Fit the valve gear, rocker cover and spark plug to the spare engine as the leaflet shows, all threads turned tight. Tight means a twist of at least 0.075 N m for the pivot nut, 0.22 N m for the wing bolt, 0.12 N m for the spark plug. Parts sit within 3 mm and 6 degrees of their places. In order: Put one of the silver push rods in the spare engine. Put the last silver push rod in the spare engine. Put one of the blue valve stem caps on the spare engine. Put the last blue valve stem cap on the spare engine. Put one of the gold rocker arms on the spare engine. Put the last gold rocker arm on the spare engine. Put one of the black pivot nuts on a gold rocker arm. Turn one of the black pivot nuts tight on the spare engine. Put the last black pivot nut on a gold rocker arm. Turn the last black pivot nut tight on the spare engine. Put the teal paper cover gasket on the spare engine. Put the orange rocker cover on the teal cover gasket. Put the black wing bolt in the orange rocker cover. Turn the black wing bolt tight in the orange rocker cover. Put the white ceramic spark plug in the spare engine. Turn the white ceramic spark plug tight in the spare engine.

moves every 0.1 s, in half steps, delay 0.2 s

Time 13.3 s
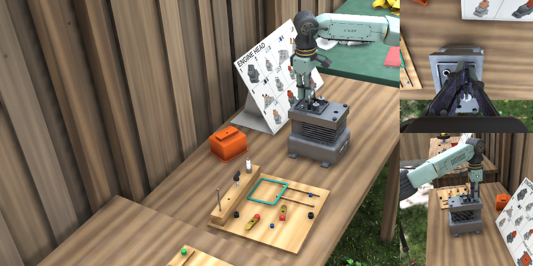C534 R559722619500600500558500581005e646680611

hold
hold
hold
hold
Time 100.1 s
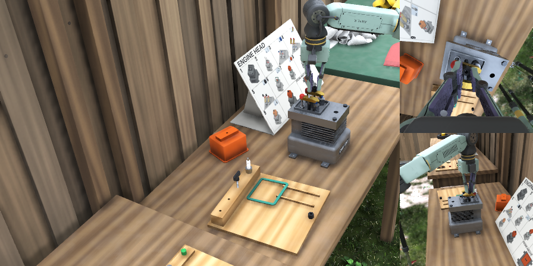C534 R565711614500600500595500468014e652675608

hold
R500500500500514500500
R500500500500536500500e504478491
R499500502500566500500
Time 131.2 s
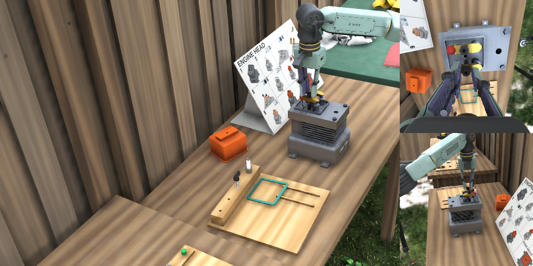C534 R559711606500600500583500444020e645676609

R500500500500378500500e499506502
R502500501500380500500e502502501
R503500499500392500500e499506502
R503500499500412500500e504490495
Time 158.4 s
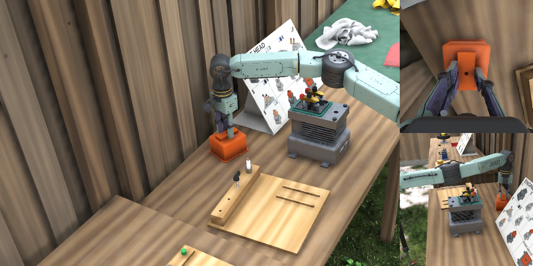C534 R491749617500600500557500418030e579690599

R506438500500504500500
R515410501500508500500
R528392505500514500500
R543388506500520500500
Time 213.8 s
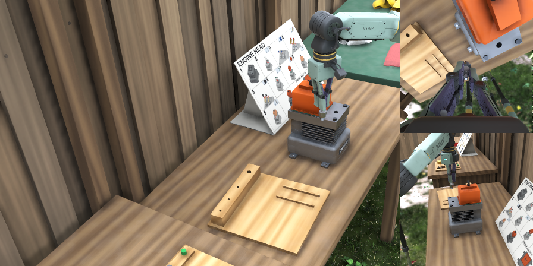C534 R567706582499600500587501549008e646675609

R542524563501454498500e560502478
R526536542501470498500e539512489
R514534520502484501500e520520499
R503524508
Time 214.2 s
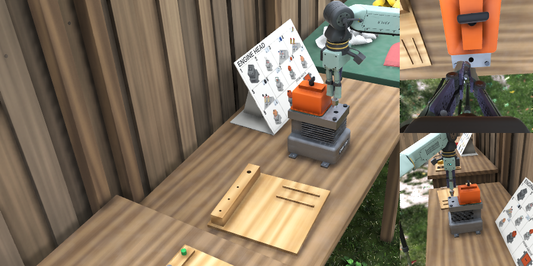C534 R578708597500600499562500579008e663675604

R501512503
hold
hold
hold
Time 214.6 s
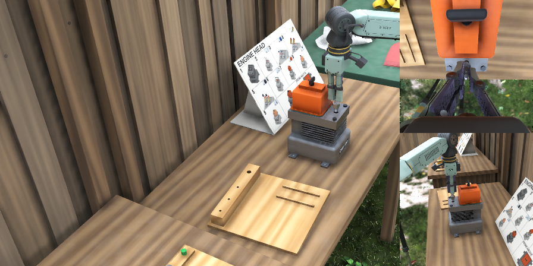C534 R579713598500600500558500582008e666678604

R500502500
R500508500
R500512500
R500510500
R500508500
R500506500
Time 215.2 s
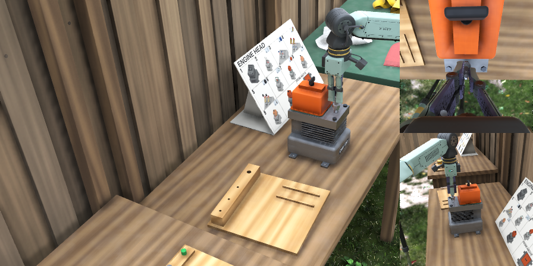C534 R579714598500600500558500582008e666679604

hold
hold
R500502500500522500500
R500500500500550500500
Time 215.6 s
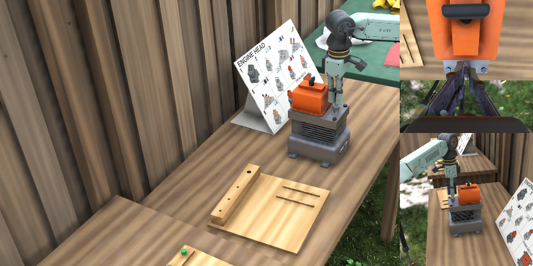C534 R579715598500600500558500581008e666679604

R501500498500580500500
R501500498500602500500e514444469
R501500498500612500500e510454474
R501500498500612500500e505472482
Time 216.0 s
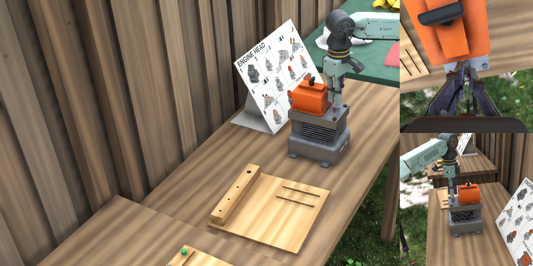C534 R579715598500600500581500559008e667675602

R501500498498614499500e502492494
R501500498500616500500e499502502
R501500498500616500500e499504502
R499500497500616500500e499502502
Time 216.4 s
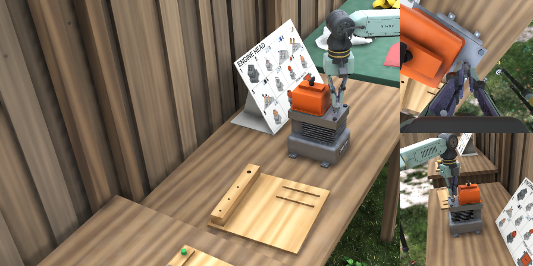C534 R579715598500600500599500483008e669668598

R499500497500616500500e500500500
R499500497500616500500e500498500
R499500497500612500500e500500500
R499500497500614500500e499506504
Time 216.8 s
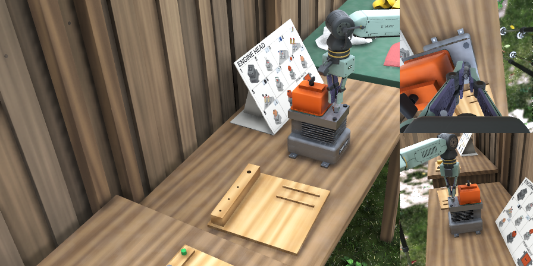C534 R579716598500600500554500416008e668669598

R498500499500614500500e500498500
R498502499500614500500e501494498
R498502499500616500500e499502502
R498502499500616500500e498510506
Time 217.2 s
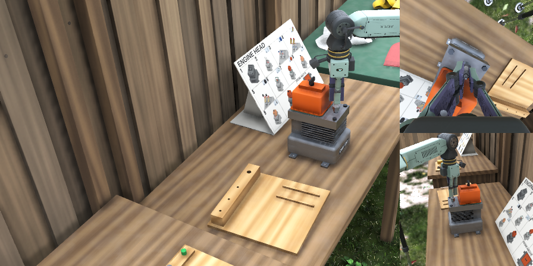C534 R579716598500600500477500403008e668669598

R498500499500614500500e501498498
R498500499500614500500e501496498
R498500499500614500500e499502502
R498500499500614500500e499504504
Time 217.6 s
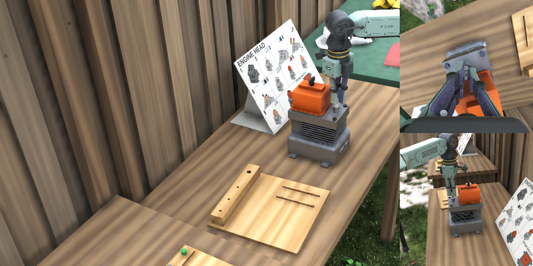C534 R579716598500600500412500452008e668669598

R500500500500614500500e499502502
R500500500500614500500e500500500
R500500500500616500500e500490494
R500500500500612500500e502474484
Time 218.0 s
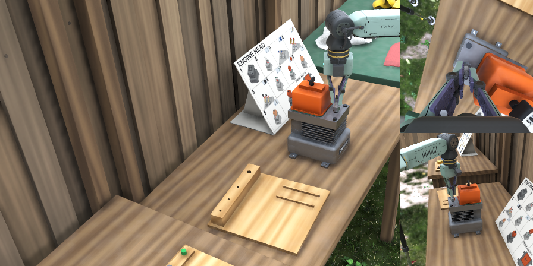C534 R579716598500600500405500530008e668669598

R500500500500592500500e502484490
R500500500500568500500e499494497
R500500500500536500500
R498500499500514500500
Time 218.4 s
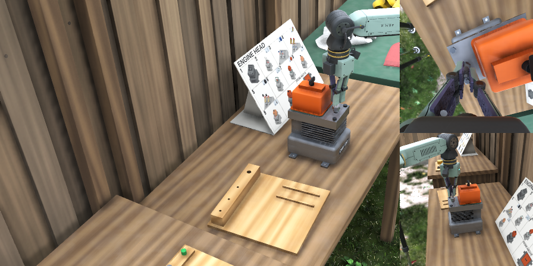C534 R579716598500600500452500588008e669666596

hold
hold
R500500500500500500510
R500500500500500500509
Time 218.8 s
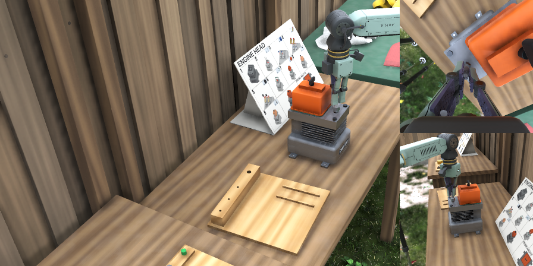C534 R579716598500600500468500595008e669665596

hold
hold
R500500500500496500500
R500500500500476500500
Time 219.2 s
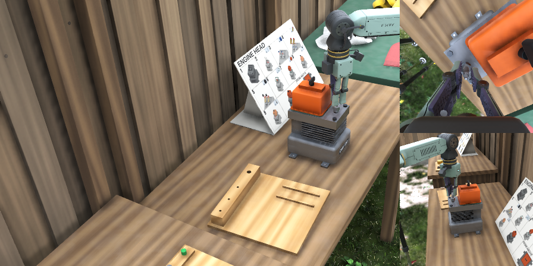C534 R579716598500600500468500595017e669665596

R500500500500450500500
R500500500500420500500e492546527
R500500500500398500500
R498500499500386500500
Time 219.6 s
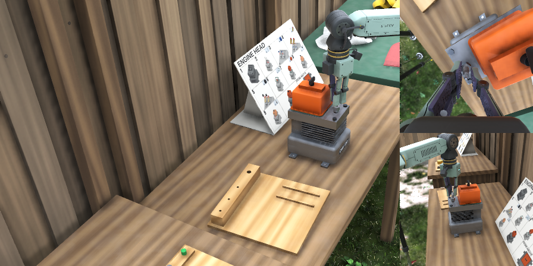C534 R579716598500600500452500588017e668668598

R498500499500382500500e489530517
R499500497500386500500e496506505
R501500498501384498500e500498500
R503500499500382500500e501498498
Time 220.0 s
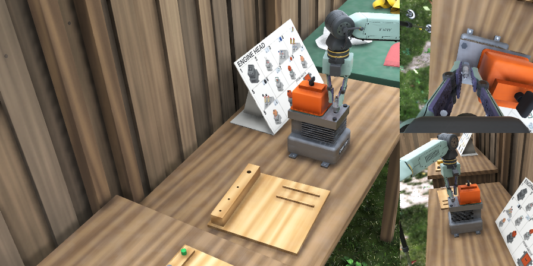C534 R579716598500600500404500529017e666678603

R500502500500382500500e501498498
R500500500500382500500e503498499
R501500498500382500500e500500500
R503500499500384500500e503500499
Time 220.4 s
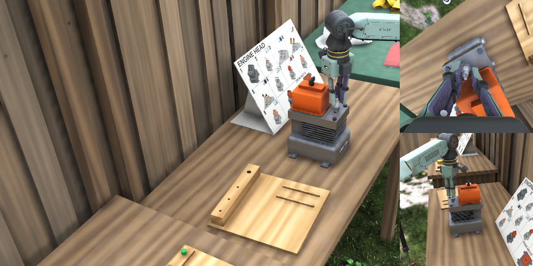C534 R579716598500600500414500450017e666677603

R502500501500384500500e503500499
R500500500500382500500e504500500
R500500500500382500500e500500500
R500500500500384500500e502500501
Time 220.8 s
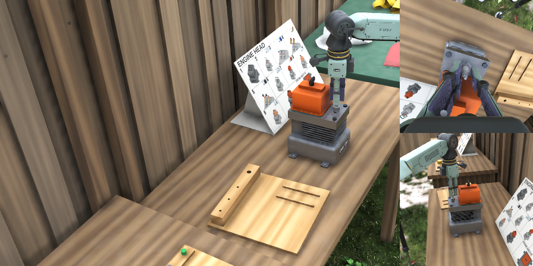C534 R579716598500600500479500402017e666677603

R502500501500384500500e503500499
R502500501500386500500e503500499
R502500501500382500500e501500498
R500500500500384500500e500500500
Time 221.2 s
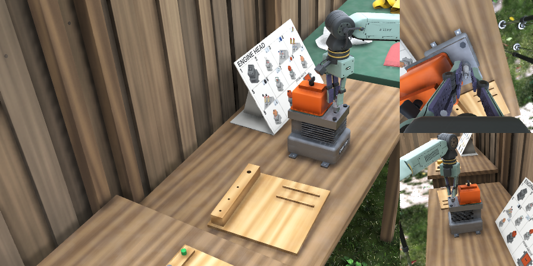C534 R579716598500600500558500419017e666677603

R500500500500382500500e500500500
R499500502500382500500e500500500
R499500502500384500500e500500500
R499500502500384500500e500498500
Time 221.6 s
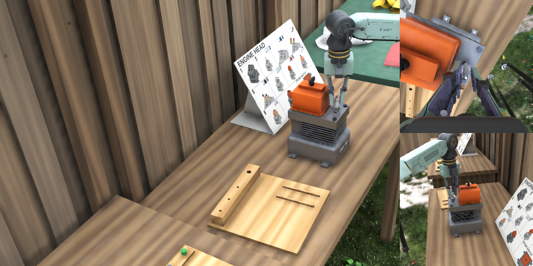C534 R579716598500600500599500489017e667677603

R500500500500384500500e497504503
R500500500500384500500e497502501
R500500500500386500500e495514507
R499500502500406500500
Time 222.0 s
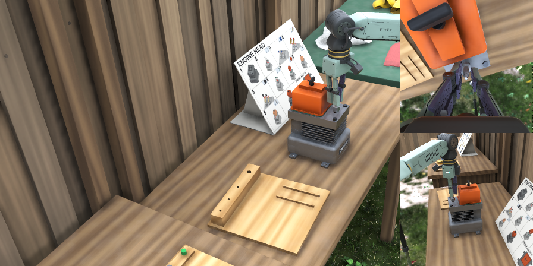C534 R579716598500600500576500565017e667678603

R499500502500428500500
R498500499500462500500
R498500499500486500500
R500500500
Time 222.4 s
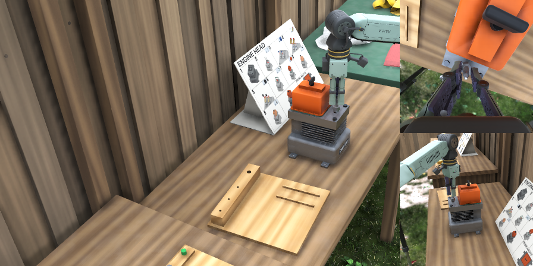C534 R579716599500600500518500598017e665682605

hold
R500500500500500500483
hold
hold
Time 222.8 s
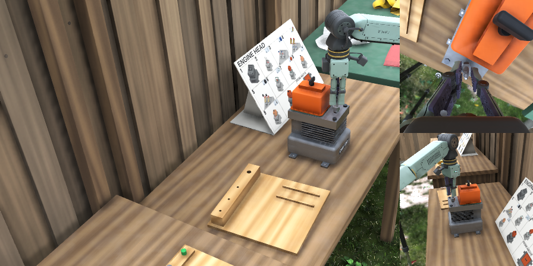C534 R579716598500600500512500599017e664683606

hold
hold
hold
R500500500500504500500
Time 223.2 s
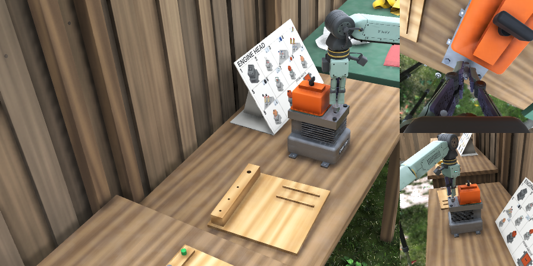C534 R579716598500600500511500599009e664683606

R500500500500524500500
R503500499500550500500
R503500499500580500500e516454476
R501500498500602500500
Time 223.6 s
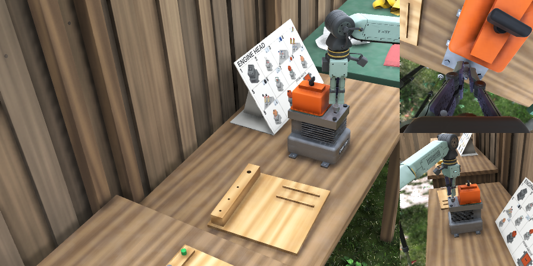C534 R579716599500600500523500597009e665682606

R501500498500612500500
R501500498500614500500e509460478
R501500498498614499500e505470482
R501500498498614499500e500488494
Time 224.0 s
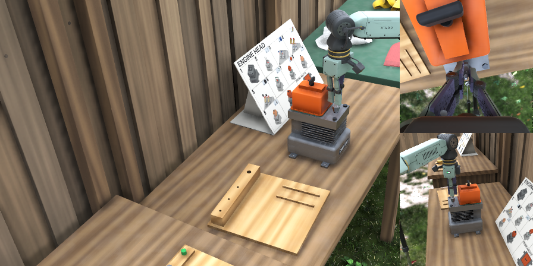C534 R579716598500600500582500558008e668672600

R501500498500618500500e500500500
R499500497500614500500e499502502
R499500497500616500500e497500501
R499500497500616500500e498498499
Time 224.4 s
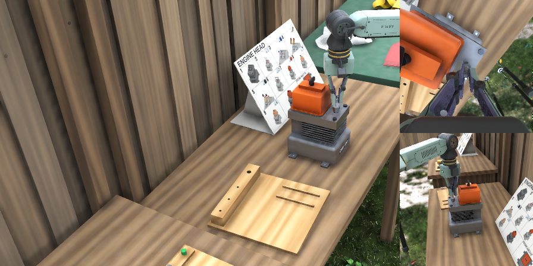C534 R579716598500600500598500479008e669669598

R499500497500616500500e498498499
R499500497500616500500e498498499
R499500497500616500500e499506504
R498500499500616500500e498498499
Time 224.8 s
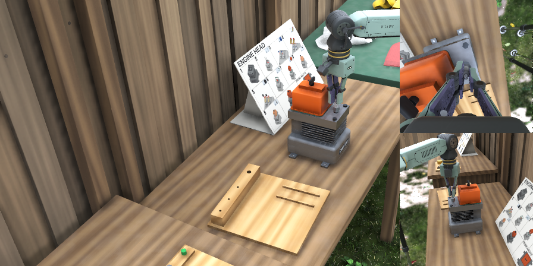C534 R579716598500600500551500414008e669669598

R498500499500616500500e499494497
R498500499500614500500e497500501
R498500499500616500500e498508506
R498500499500618500500e497504503
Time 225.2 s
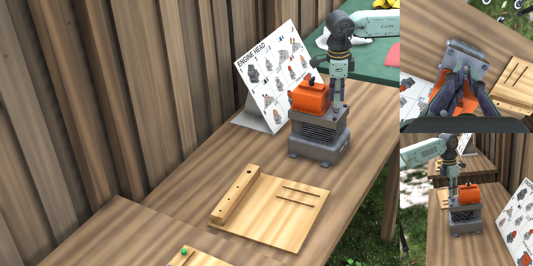C534 R579716598500600500472500404008e668668598

R498500499500616500500e497500501
R498500499500618500500e500498500
R498500499500616500500e498498499
R499500502500616500500e500500500
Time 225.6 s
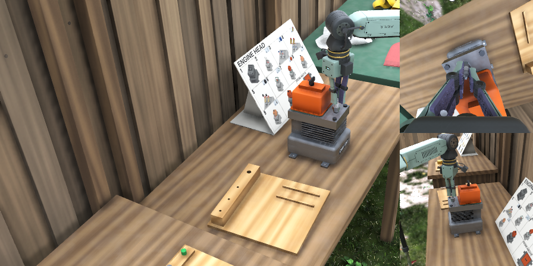C534 R579716598500600500410500457008e668669598

R499500502500616500500e500498500
R500500500500616500500e501496498
R500500500500616500500e501496498
R500500500500612500500e502482488
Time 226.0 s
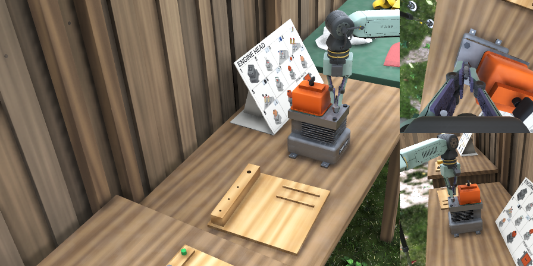C534 R579716598500600500407500538008e668669598

R500500500500592500500
R500500500500568500500e501494496
R500500500500538500500
R500500500500514500500e499514508
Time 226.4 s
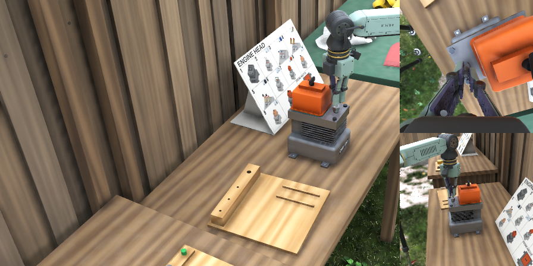C534 R579716598500600500455500589008e669665596

hold
hold
R500500500500500500510
R500500500500500500509
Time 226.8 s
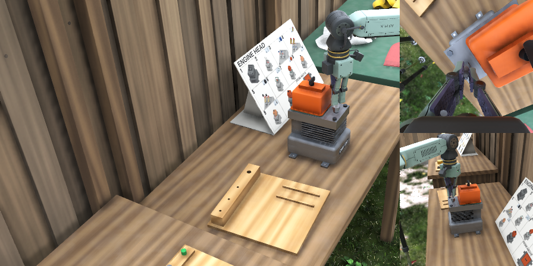C534 R579716598500600500466500594008e669667597

hold
hold
R500500500500496500500
R500500500500476500500
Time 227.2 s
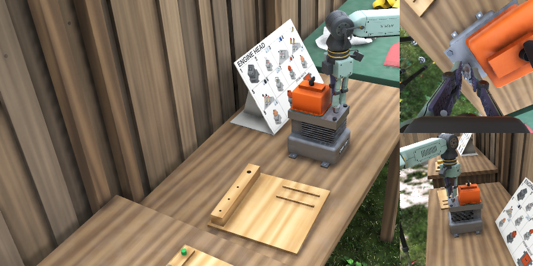C534 R579716598500600500466500594017e669667597

R500500500500450500500
R500500500500420500500
R498500499500398500500e485556533
R499502497500388500500e489542524
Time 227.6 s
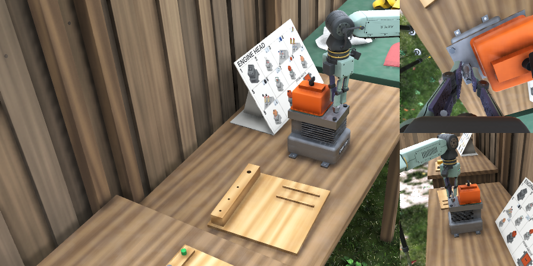C534 R579716598500600500444500583017e668669598

R498502499500384500500e492526514
R501500498500384500500e497504503
R500500500500384500500e501496498
R500500500500384500500e500500500
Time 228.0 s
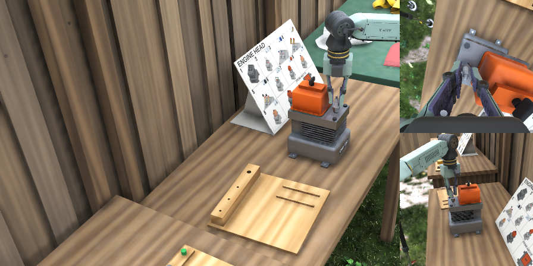C534 R579716598500600500402500517017e666678603

R501500498500384500500e500500500
R501500498500384500500e501494496
R502500501500384500500e500500500
R500500500500382500500e500500500
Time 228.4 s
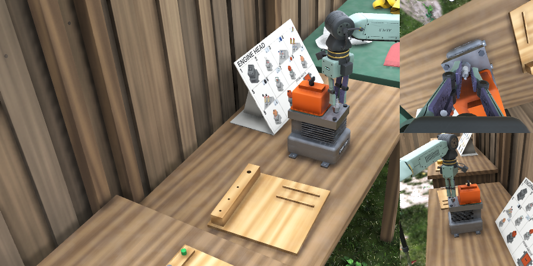C534 R579716598500600500420500439017e666678603

R500500500500384500500e501492496
R503500499500386500500e500502500
R503498499500386500500e502502501
R500500500500384500500e499508504
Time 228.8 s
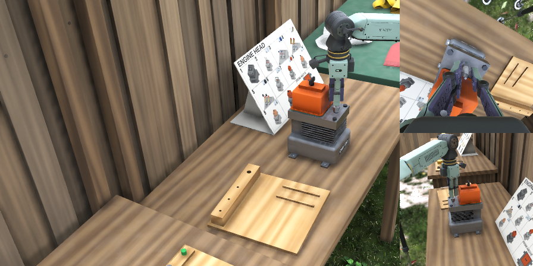C534 R579716598500600500492500400017e666677603

R500500500500386500500e499504502
R500500500500384500500e503496497
R501500503500384500500e503500499
R502500501500384500500e499504502
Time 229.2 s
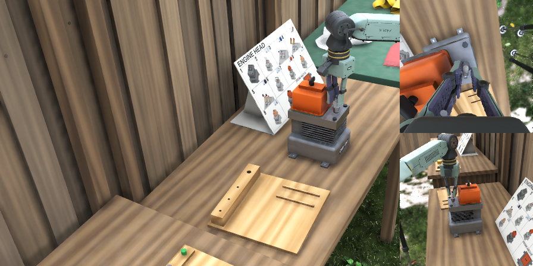C534 R579716598500600500568500426017e666678603

R499500502500382500500e501496498
R499500502500382500500e500498500
R500500500500382500500e500502500
R500500500500384500500e501496498
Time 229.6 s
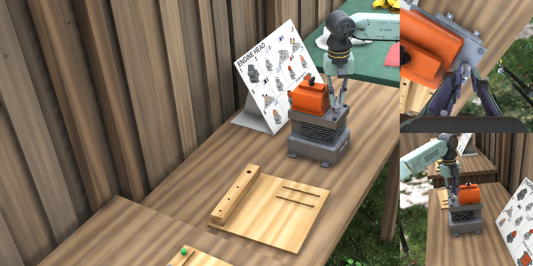C534 R579716598500600500600500501017e667677603

R499502502500384500500e500500500
R499500502500384500500e497502501
R500500500500390500500
R500500500500406500500e485530516
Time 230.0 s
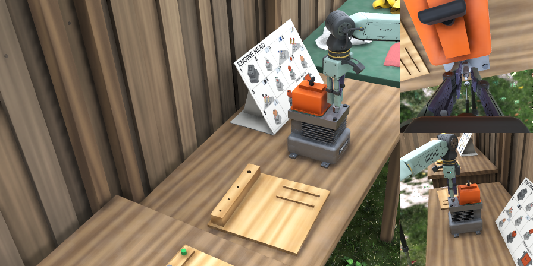C534 R579716598500600500567500574017e667677603

R498500499500432500500
R498500499500464500500
R500500500500486500500
hold
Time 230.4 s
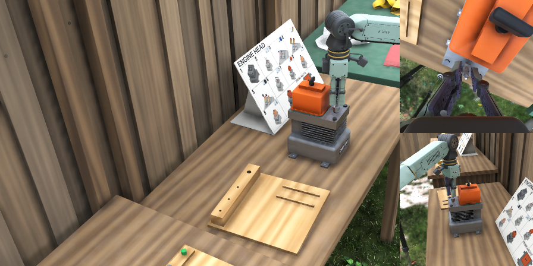C534 R579716598500600500513500599017e665683606

hold
R500500500500500500483
hold
hold
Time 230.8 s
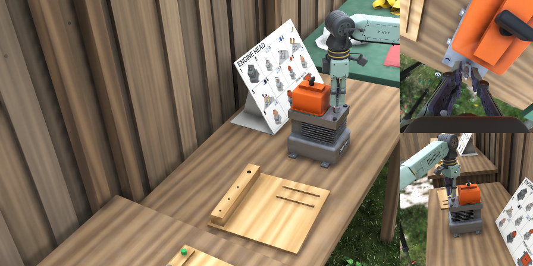C534 R579716598500600500510500599017e665684606

hold
hold
hold
R500500500500504500500
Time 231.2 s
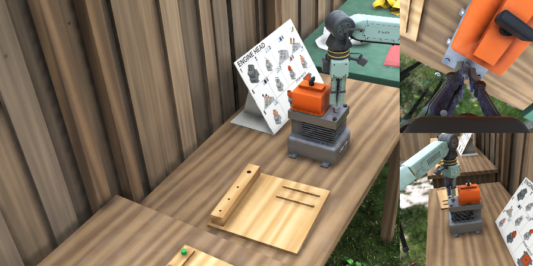C534 R579716598500600500510500599009e665684606

R500500500500524500500
R500500500500550500500
R501500498500580500500
R501500498500602500500e515444472
